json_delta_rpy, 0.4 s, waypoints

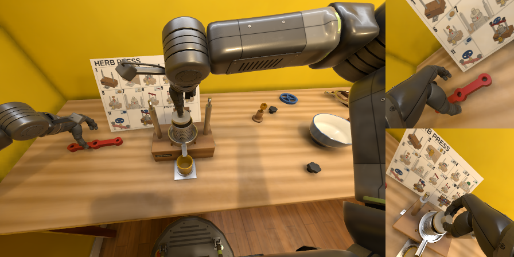R 430 8 209, 0 -1 -100, 100 7 0, 16, tips 15 29 124, 23 58 125, 6 61 125, -10 43 56, -22 41 51. L 466 376 57, 0 -1 -100, -100 -9 0, 79, tips 15 0 124, 24 -94 125, 7 -93 126, -10 -40 66, -22 -39 59. Base. Head -5 45. Camera 105 -4 488, 65 -6 -76, -8 -100 1

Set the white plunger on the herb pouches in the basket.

{"right": {"position": {"x": 0.7, "y": -1.5, "z": -0.1}, "grip": 0.01, "thumb": {"thumb_x": 1.2, "thumb_y": 16.8, "thumb_z": -5.2}, "index": {"index_x": -1.6, "index_y": -8.2, "index_z": -2.9}, "middle": {"middle_x": -0.4, "middle_y": -9.7, "middle_z": -4.0}, "ring": {"ring_x": 0.2, "ring_y": -0.5, "ring_z": 0.0}, "little": {"little_x": 0.4, "little_y": 0.0, "little_z": 0.0}}, "left": {"position": {"x": 0.2, "y": -2.0, "z": 0.3}, "thumb": {"thumb_x": 0.1, "thumb_y": 0.7, "thumb_z": 0.0}, "index": {"index_x": -0.1, "index_y": 0.5, "index_z": -0.1}, "middle": {"middle_x": 0.0, "middle_y": -0.2, "middle_z": 0.0}, "ring": {"ring_x": 0.0, "ring_y": -0.2, "ring_z": 0.0}, "little": {"little_x": 0.4, "little_y": 0.3, "little_z": 0.0}}, "base": {"forward": -0.1, "left": -0.1, "turn_left": 0.0}, "head": {"pan": -0.1, "tilt": 0.0}}
